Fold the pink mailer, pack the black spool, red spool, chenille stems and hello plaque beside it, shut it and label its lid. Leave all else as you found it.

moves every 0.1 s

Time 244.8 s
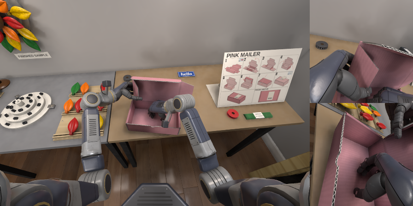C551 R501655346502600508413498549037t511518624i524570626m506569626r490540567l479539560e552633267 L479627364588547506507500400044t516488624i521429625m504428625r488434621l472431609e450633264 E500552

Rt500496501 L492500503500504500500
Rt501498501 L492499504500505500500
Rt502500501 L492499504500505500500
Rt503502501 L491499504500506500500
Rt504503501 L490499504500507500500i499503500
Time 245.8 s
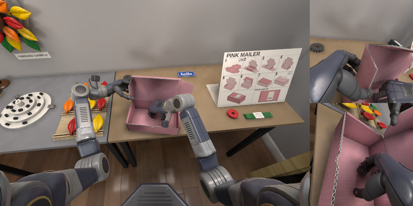C551 R502655346503600508412499548038t511518625i525572626m506569626r490540567l479539560e552633267 L471626364588547488487500401051t516492624i521423626m504427625r487432622l472431609e446629276 E500552

Rt508509499i499499500 L489501502500504500500
Rt508511499 L486502503500503500500
Rt509512499 L481500500501503501500
Rt510513499i498498501 L475498494501503504500
Rt510514499i498497501 L471494487502504508500r501501500
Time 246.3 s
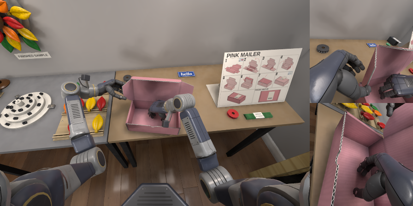C551 R502655346503600507412499548036t513519625i524572626m506569626r490540567l479539560e552633267 L461626362585551484481500402041t515485624i521429626m504428625r487433622l472431609e442627279 E500552

Rt510515498i498497500 L468491479502505511500t500504500i500489500m500490500r501486500l501487500
Rt509514498i498497500 L471491477502505511500i500488500m500489500r501485500l500483500
L478493482502504509500r500486500
Rt507511498 L487496489501503506500
Ri499497500 L495498496
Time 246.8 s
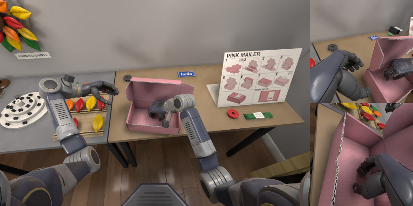C551 R502655346502600507412498548028t518527624i524571626m506569626r490540567l479539560e553633267 L449623353575564480475500403056t515489624i521418626m504417625r487417622l472415609e437626280 E500552

Rt504507499
Rt502502499
Rt500500499i499498500
Rt499498500 L504498501504499501500t500495500i500501500m500501500r500504500l500504500
Rt498497501 L509495503511496503500t500485499i500507500m500504500
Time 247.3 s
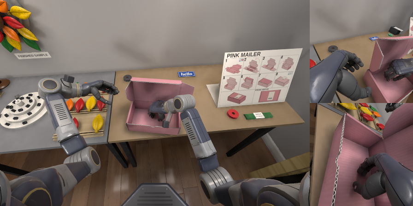C551 R501656346501600508412497548024t520530623i523569625m506569626r490540567l479539560e553633266 L449622353574566484475504403054t515487624i521418626m504417625r487418622l472417609e438626279 E500552

Rt497497501 L514492503516494504500t500495500i500502500m500501500
Rt496495502 L517491503517494505500t501486498i500508499m500505499
Rt496494502i500499501 L520493500514495504500t500506501i500499500m500501500
Rt495492502 L523496496508497502500
Rt494491502i501500501 L522498494t499509501
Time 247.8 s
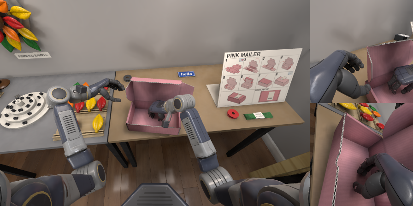C551 R501656346501600508413497548024t519530623i523568625m506569626r490540567l479539560e553633266 L459618353569572506483525405047t515483625i521421626m504421625r487420622l472419609e444631269 E500552

Rt493490502 L518499496501500500500
Rt492489502 L514500498
Rt492488502 L513500498
Rt492487501i501501500 L513500498
L513500498i501500500
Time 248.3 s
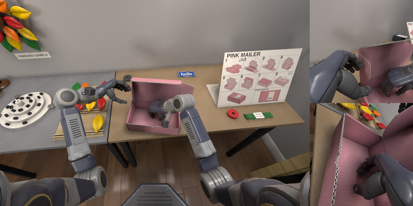C551 R502655346502600507413498549029t515525624i524569625m506569626r490540567l479539560e553633266 L466618352569572507483526405050t515485624i520421626m504421625r487420622l472419609e446633265 E500552

Rt494488501 L514500498
L514500498
Ri500501501 L511500498
hold
Rt499496501i500501501 L500501501
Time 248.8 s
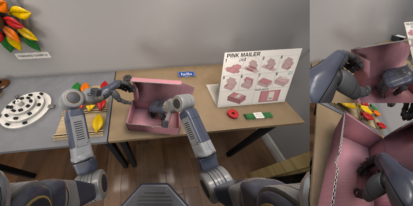C551 R501655346502600508413498549037t510518625i524569625m506569626r490540567l479539560e553633267 L471618351569572507483526405049t515485624i521421625m504421625r487420622l472419609e447633263 E500552

Rt501498501 L494501501
Rt502500501 L491500501
Rt503502500i500502500 L490500500
Rt504503500 L489500501
Rt505504500 L487500502
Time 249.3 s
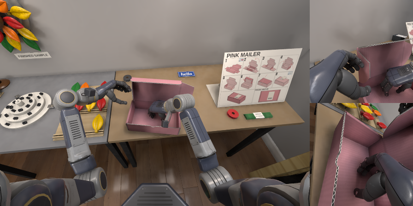C551 R502655346503600508413499549037t510518625i524571625m506569626r490540567l479539560e552633267 L465618351570572507483526405049t515485624i521421626m504421625r487420622l472419609e446633264 E500552

Rt506504501 L484500502
Rt507505500i499500501 L479500502
Rt507506500 L483501502
Rt508507500i499499501 L492501502
Rt509508500
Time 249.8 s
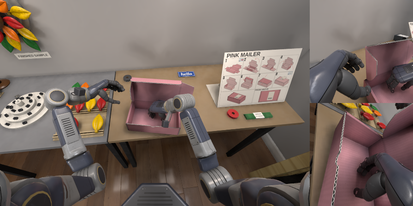C551 R502655346503600508412499548037t511519625i524571626m506569626r490540567l479539560e552633267 L458618351570572507483526405049t515485624i521421626m504421625r487420622l472419609e444632267 E500552

Rt510509500
Rt510510499i499499500
R502510496t510511499 L498502495499502503500t500495500i500505500m500505500r500505500l500506500
R502497493i498498500 L494504486498507508500
R502480490t506508499 L492505479498510512500t500495500i500505500m500505500r500506500l501506500
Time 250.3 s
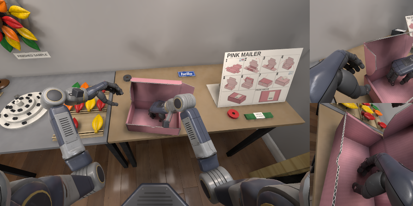C552 R502654343503600506412500548026t520529624i523570626m506569626r490540567l479539560e553633265 L456619346564577501474522406041t515482624i521425626m504425625r487425622l472424609e443632266 E500552

R501463488t498499500i500498500 L492505475498511514500t500496500i500506500m500505500r500506500l501504500
R504456486500501501500t495495501i501500500 L493505474498512514500t500496500m500505500
R509457487498503503500 L494505475498512514500i500502500m500501500l500502500
R517466488496506505500t497496500 L498507478498512514500t501485497i499508498m500504499
R525477489493510508500 L504507481500512513500t500496499i500502499m500501499
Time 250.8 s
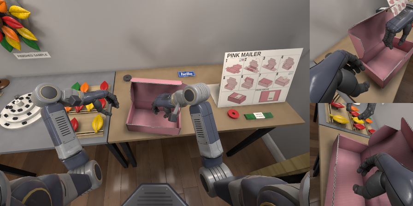C552 R508633337498600502416497554030t516525625i524570626m506569626r490540567l479539560e553631269 L452623333540591486450509414024t515471623i521433625m504430625r487430622l473427609e441631268 E500552

R530486490492512510500 L512506484502513513500t500501500i500499500m500501500
R532491490492512511500 L520505487504513512500
R533493490492512511500 L526505491506513511500
R532493490492512511500 L531505495507513510500
R531493491492512511500 L535504497508513509500
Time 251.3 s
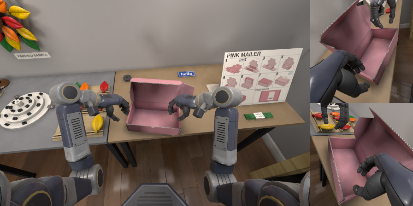C552 R524628332476597490433491573031t516524624i524570626m506569626r490540567l479539560e555633264 L464626329516598489429503429030t515476624i521430625m504430625r487430622l472428609e442632266 E500552

R531493492492512510500 L536504497508513509500
R531494493492511511500 L537506500508513509500
R531496496492510512500 L538509504508513508500
R530498500493510513500 L538512512508513507500
R528499504494510513500 L537514520506512505500
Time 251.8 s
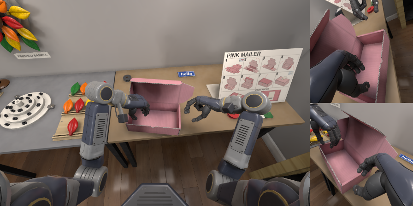C552 R540625330452586484452489587031t516524624i524570626m506569626r490540567l479539560e556633263 L484631333499600501414499449030t515476624i521430625m504430625r487430622l472428609e445632267 E500552

R527501507494509514500 L532519523505509502500
R527502510494509514500 L525526520504507501500
R526502511494509514500 L516531513503504500500
R525502512495508515500 L507535505
R524503511496508514500 L500534500500500500500
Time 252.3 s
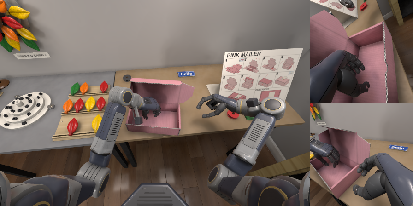C552 R554626337427567485470489595031t516524624i524570626m506569626r490540567l479539560e559632266 L494648341497600506409499458030t515476624i521430625m504430625r487430622l472428609e447631268 E500552

R522503510496508512500 L498528499500500500500
R515502507497506509500 L498522499
R506501503 L499516499
L499513499
R499499499500500500500 L498514499
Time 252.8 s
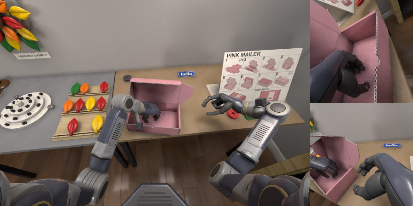C552 R559626340420559488478489597031t516524624i524570626m506569626r490540567l479539560e561631269 L494656342498600507409501458030t515476624i521431625m504430625r487430622l472428609e447633264 E500552

L498517499
R499501501
L498517499t500495500i500501500m500501500
Lt501488498i500504499m500503499
Lt501482496i499507499m500505499
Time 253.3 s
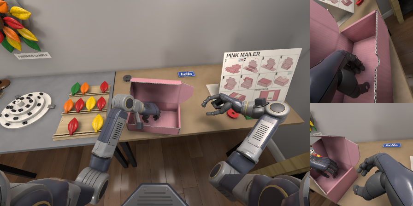C551 R559626340420558488478489597031t516524624i524570626m506569626r490540567l479539560e561631270 L494656343497600507410500457029t515476624i521431624m504432625r487430622l472428609e447633265 E500552

hold
hold
R499499503 Lt500512503i500495502m500496501
Lt499516504i501492503m500494501
Li501491504m500493502
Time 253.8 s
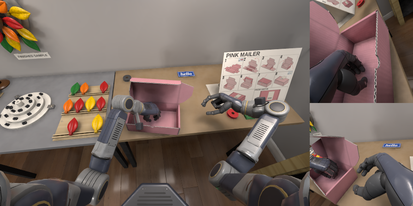C551 R558626341420558488478489597031t516524624i524570626m506569626r490540567l479539560e561631270 L495656343499600508409503458016t516465621i521435623m504432625r487430622l472428609e446633264 E500552

Lt499516504i501491504
Lt499516503i500490503m500497501
Lt499516503i500490503
L499501501500500500500t499517503i500489503m500501500
Lt499517503i500488503
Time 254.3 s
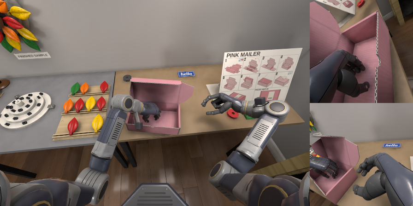C552 R559626341420558488478489597031t516524624i524570626m506569626r490540567l479539560e561631269 L495655343500600508409503458036t515479625i521427627m504429626r487430622l472428609e447633264 E500552

Lt500512502i500491501
L499503498t499508500i500503498
Lt498506500i500507498
L497506497
R498500497 L494514495499500501500t499503500
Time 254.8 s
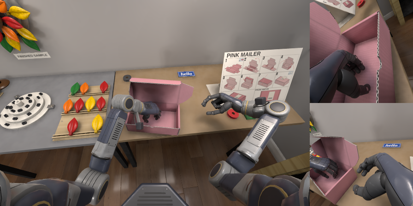C552 R559626340420558488478489597031t516524624i524570626m506569626r490540567l479539560e561631269 L495655342499600508409503458036t515481625i521429626m504430626r487430622l472428609e447633263 E500552

L493520493498500502500t499502501
R499500498 L494520494t500503501
hold
Li501503500
L496520496t502505501
Ri500501500 Li501504500
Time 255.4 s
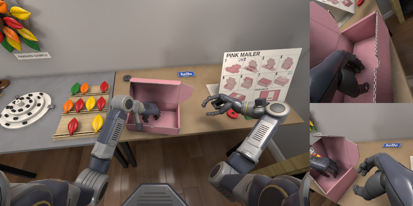C551 R558626340420558488478489597031t516524624i524570626m506569626r490540567l479539560e561631269 L494656343498600508410502457033t514477624i521428626m504430626r487430622l472428609e446633264 E500552

R499500501t499494501i500507501m500504500r500500502
Rt499483502i499520502m500514502r500497514l501497507 Lt502504501i500505499
Rt500471500i498526500m499523502r498516543l500503530 Lt503504501
Rt500470498i497525498m498527501r494550553l496530547 Li500506499
Ri498517497m498523498r497561538l491559537
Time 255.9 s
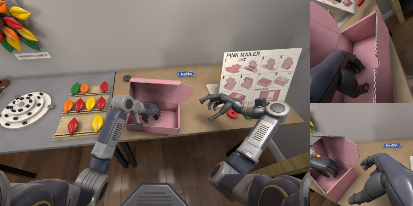C551 R558626340420558488478489597089t515494625i521600626m505596628r487567619l476551602e561631269 L494656343498600508410502457034t514477624i521428625m504430626r487430622l472428609e446633264 E500552

Ri499509498m499515498r500547513l492561512 Li501507500
Rm499507498r501524500 Lt504503502
Ri500502499r501512498l501512495 Li501508500
R498500505499500500500t500510501i500494501m500495499r500496499l501492503
R495502518498500501500t500516501i500486501m500488500r500491499l500489504 Lt504503501
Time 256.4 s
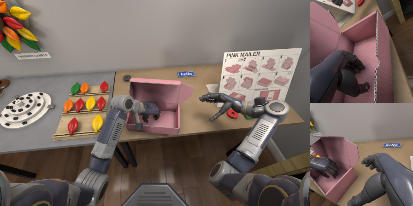C551 R558626342419558487478490597094t515494624i521601625m504603625r488600622l473595607e561631270 L494655343498600508410502457033t514477625i521428626m504430626r487430622l472428609e446633264 E500552

R493505532497501503500t500515501i500485501m500488500r500489500l500491504 L496521495t504503501
R491506542495501504500t500512500i500488500m500488500r500489500l500494501 Li500509498
R491505537496501503500t500505500i500491500m500488500r500489500l500496500 Lt504502501
R495502519t500506500i500496500m500494500r500496500
Ri500496500m500495500r500496500 Lt505503501
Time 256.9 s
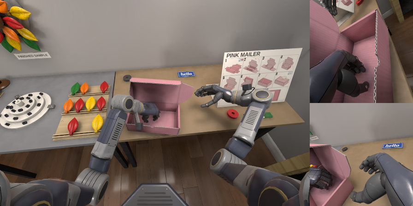C551 R555628357417553485479494598062t515509624i521585626m504586625r488586622l472585609e563627279 L493656342497600508410500457026t514475624i521437624m504430626r487430622l472428609e447633264 E500552

R499500500500501500500t500505500m500499500 Li499500499
Rt500499500i500499500r500499500 Lt505505502i499498500
Rt500506500i500497500m500498500r500499500 L499501501500500500500i499497500
Rt501517498i500491499m500494499 Lt505506501i500495501
Rt502529495i500485498m500491499 Li501495501m500501499
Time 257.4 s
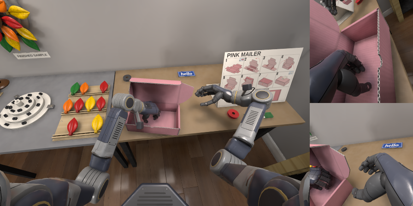C552 R555628356416553485480495598050t515517624i521580625m504583625r488584622l472585609e563627278 L493655342495600507410499457032t519479626i520434624m504429626r487430622l472428609e447633264 E500552

Rt502526494i500486498m500491499 Lt499500499
Rt501515496i500492499 Lt498500500
Rt498482504i500506502m500499501r500492500l500495500 Lt497499500i500498501
R500500500t498471505i500516502m500508501r500499500l501500500 L500504498t497499500
R500500502r500501500l500501500 L500511496499500499500t497499500
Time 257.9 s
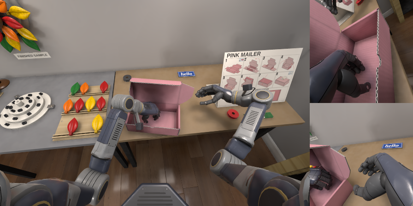C552 R555628356416553486480495598045t515519624i521578626m504579625r488580622l473584609e563627278 L494655342497600508410500457032t517478625i521432625m504430625r487430622l472428609e447633263 E500552

R499501508499500501500 L499517495498501498500t497499500i500498501
R495504526497501503500t500495500 L499518495498501499500t497498500
R489507540496501504500 Li501497500
R481507539496501503500 Lt499498500
R474506527497501502500
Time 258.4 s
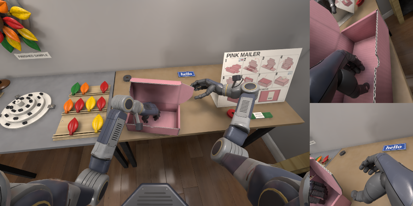C551 R548630371414547483481499598057t515511624i521583626m504583625r488583622l472585609e564622288 L494656342497600507410501457032t514478624i521430625m504430625r487430622l472428609e447633263 E500552

R470504509498501501500
R471502494 L498518497t500497501
R481499483
R489497477500502500500 L499518497t500497501i501498501
R490495476500505500500
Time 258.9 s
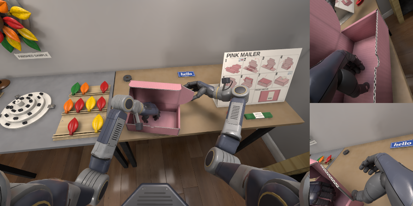C551 R538630365413547486484500599055t513513624i521583626m504583625r488583622l472585609e558627281 L494656342497600507410500457032t515477624i521430625m504430625r487430622l472428609e447633264 E500552

R486494478500509500500 Lt500497501
R481492484500512500500t503497500 Li501498502
R476491490499512500500t505495501
R474493497499511501500t506495501 Lt500496500
R478496502500510501500t507495501
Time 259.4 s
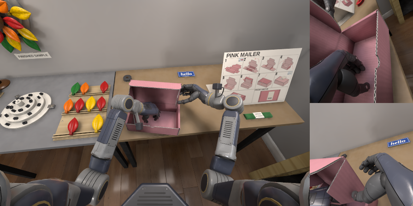C551 R528626360412547504504500600058t514510625i521583626m504583625r488583622l472585609e552633265 L494655342498600508410501457031t515477625i521431626m504430625r487430622l472428609e447633264 E500552

R487499503 Li501496500
R495500502 Lt500496499
Rt503500500 Lt500496499
Rt503501500
R498501501500502500500t500498500i500495500m500495500r500495500l500494500
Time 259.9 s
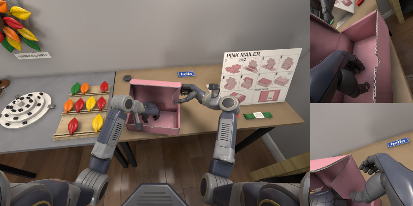C551 R526626360412547507508500600060t516508625i521583626m504583625r488583622l472585609e551634262 L494656342498600508410501457032t515477624i521430625m504430625r487430622l472428609e447633264 E500552

R494502501500505500500t499498500
R490503501500508500500m500495500r500495500l500494500 Lt500495500
R489504501499510500500i500495500m500495500r500495500l500494500
R490503501500509500500i500494500m500495500r500495500l500494500 Lt501495500
R491502501500507500500t500499500m500495500r500494500l500494500
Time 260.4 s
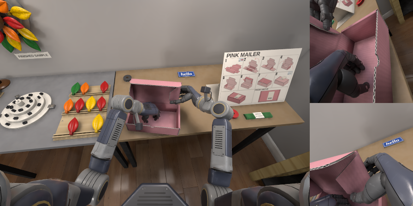C551 R521626360414547519522500598053t515506625i521574626m504574625r488575622l472574609e551635255 L494656342498600508410501457031t515476624i521429625m504430625r487430622l472428609e447633264 E500552

R493502501500505500500i500494500m500495500r500494500l500494500
R494501502500503500500i500494500m500495500r500494500l500494500 Li500498501
R495501502500502500500i500494500m500495500r500494500l500495500
R496501502i500494500m500495500r500494500l501495500
R496502501i500494500m500495500r500494500l501495500 Li501498501
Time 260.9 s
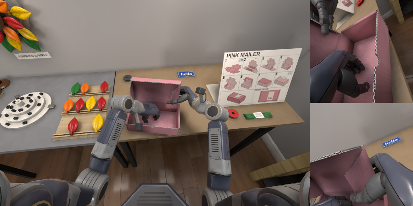C551 R519627360415547523526500596047t514504625i521566626m504566625r488565622l472566609e551635252 L494655342498600508410501457031t514477624i521430625m504430625r487430622l473428609e447633264 E500552

R496501502i500499500m500495500r500494500l500495500
R496501502m500495500r500494500l500495500
R497501502m500495500r500494500l500495500
R497501501m500495500r500494500l500495500
R498501501m500495500r500499499l500495500
